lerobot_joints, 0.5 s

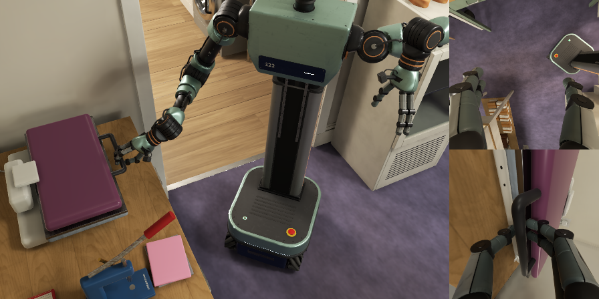R joints -11 28 107 -25 -72 65, 468 -521 107, 44 -69 -57, 41 -41 82, 14, tips 0 -20 148, 12 11 146, -12 11 146. L joints 34 114 137 -58 84 -105, 329 322 487, 25 -6 -97, -82 -54 -18, 126, tips 0 75 145, 12 -74 147, -12 -74 147. Torso joints 741. Camera 1323 196 1301, -64 -23 -73, -35 94 1
{"right_j1.pos": -10.9, "right_j2.pos": 27.6, "right_j3.pos": 106.7, "right_j4.pos": -24.8, "right_j5.pos": -72.0, "right_j6.pos": 65.0, "right_grip.pos": 11, "right_thumb_x.pos": 0.0, "right_thumb_y.pos": -19.8, "right_thumb_z.pos": 147.8, "right_index_x.pos": 11.5, "right_index_y.pos": 10.9, "right_index_z.pos": 146.5, "right_middle_x.pos": -11.5, "right_middle_y.pos": 11.4, "right_middle_z.pos": 146.4, "left_j1.pos": 33.6, "left_j2.pos": 114.0, "left_j3.pos": 137.5, "left_j4.pos": -57.6, "left_j5.pos": 84.0, "left_j6.pos": -104.8, "left_grip.pos": 100, "left_thumb_x.pos": 0.0, "left_thumb_y.pos": 75.1, "left_thumb_z.pos": 145.4, "left_index_x.pos": 11.5, "left_index_y.pos": -74.1, "left_index_z.pos": 146.5, "left_middle_x.pos": -11.5, "left_middle_y.pos": -74.1, "left_middle_z.pos": 146.5, "t1.pos": 740.7}

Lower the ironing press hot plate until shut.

{"right_j1.pos": -10.7, "right_j2.pos": 26.2, "right_j3.pos": 104.5, "right_j4.pos": -26.5, "right_j5.pos": -69.6, "right_j6.pos": 65.6, "right_grip.pos": 3, "right_thumb_x.pos": 0.0, "right_thumb_y.pos": -10.8, "right_thumb_z.pos": 144.7, "right_index_x.pos": 11.5, "right_index_y.pos": 10.7, "right_index_z.pos": 146.2, "right_middle_x.pos": -11.5, "right_middle_y.pos": 10.6, "right_middle_z.pos": 146.2, "left_j1.pos": 33.6, "left_j2.pos": 113.7, "left_j3.pos": 137.4, "left_j4.pos": -57.7, "left_j5.pos": 84.1, "left_j6.pos": -104.7, "left_grip.pos": 100, "left_thumb_x.pos": 0.0, "left_thumb_y.pos": 75.2, "left_thumb_z.pos": 145.4, "left_index_x.pos": 11.5, "left_index_y.pos": -74.1, "left_index_z.pos": 146.5, "left_middle_x.pos": -11.5, "left_middle_y.pos": -74.1, "left_middle_z.pos": 146.5, "t1.pos": 741.0}
